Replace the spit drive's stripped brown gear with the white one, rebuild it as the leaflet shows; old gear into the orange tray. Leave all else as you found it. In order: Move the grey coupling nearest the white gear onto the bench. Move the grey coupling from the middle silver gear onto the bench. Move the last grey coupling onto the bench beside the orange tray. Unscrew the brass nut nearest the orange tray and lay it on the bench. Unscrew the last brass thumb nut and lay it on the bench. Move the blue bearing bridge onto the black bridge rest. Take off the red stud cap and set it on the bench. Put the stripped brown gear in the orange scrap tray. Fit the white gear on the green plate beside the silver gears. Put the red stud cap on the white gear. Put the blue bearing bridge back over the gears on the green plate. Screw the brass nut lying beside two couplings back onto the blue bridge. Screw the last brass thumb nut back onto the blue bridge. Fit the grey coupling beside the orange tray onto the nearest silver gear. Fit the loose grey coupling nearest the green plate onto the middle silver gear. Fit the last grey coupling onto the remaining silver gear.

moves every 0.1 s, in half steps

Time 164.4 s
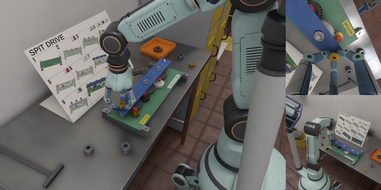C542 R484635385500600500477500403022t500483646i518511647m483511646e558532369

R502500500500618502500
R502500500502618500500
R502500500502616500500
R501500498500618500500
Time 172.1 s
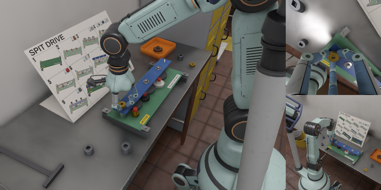C542 R484636384500600500541500591023t500480646i517509646m483508646e558532369

R500498502502618500500
R500498502502610500500t500512494i485492492m516493492
R500500502500568500500t500504499i495497498m506498498
R500500502500524500500t500499500i501500500m499500500
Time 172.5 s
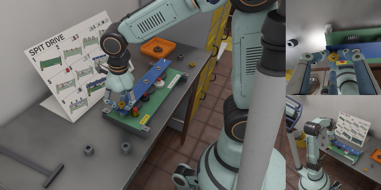C542 R484636384500600500592500540024t500480646i517510646m482509647e558532369

Rt500497500i503502500m497501500
Rt500495500i504503500m496502500
Rt500495500i505503500m496504500
hold
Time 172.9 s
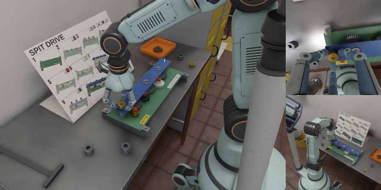C542 R484636384500600500592500538033t500475647i521512646m478511647e558532369

Rt500499500
R500500500500492500500
R500500500500450500500
R500500500500406500500
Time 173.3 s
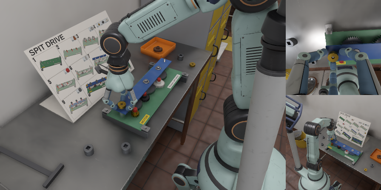C542 R484636384500600500585500553037t500474647i523513646m477513647e558532369

R500498500498388500500
R500498500498382500500
R500500500500382500500
R500502500500384500500
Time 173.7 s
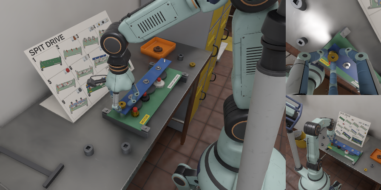C542 R484635384500600500514500599037t500474647i523513646m477513647e558532368

R500500500498382500500
R500500500498382500500
R500500500500384500500
R500500500500382498500
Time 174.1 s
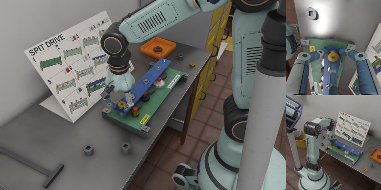C542 R484636384499600500432499573037t500474647i523513646m477513647e559532368

R500500500500382498500
R500500500498382500500
R500500500498382500500
R500500500500382500500
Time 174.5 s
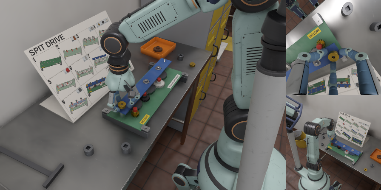C542 R484636384500600500400500493037t500474647i523513646m477513647e558532368

R500500500500382500500
R500500500500382498500
R500500500500384498500
R500500500498382500500
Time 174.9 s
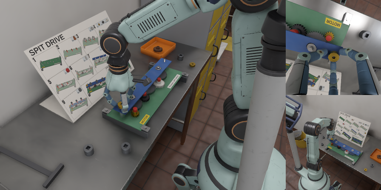C542 R484636384500600500442500419037t500474647i523513646m477513647e558532369

R500500500498380500500
R500500500500382500500
R500500498500382500500
R500500500498384500500t500505500i496498500m505497500
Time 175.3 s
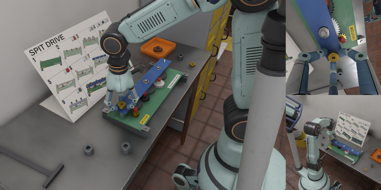C542 R484636384500600500528500404037t500474647i523513646m477513647e558532368

R500500500498384500500
R500500500500390500500t500505500i496498500m505497500
R500500500500432500500t500505500i496498500m505497500
R500500500500474500500t500505500i496498500m506497500
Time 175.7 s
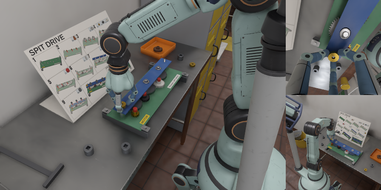C542 R484636384500600500584500446027t500479647i519511647m481510647e558532369

Rt500500499i496498500m501500499
Rt500504498i496497498m507497497
R500500500500508500500t500511495i488493494m515492492
R500500500500550500500t500516493i483490490m520489489
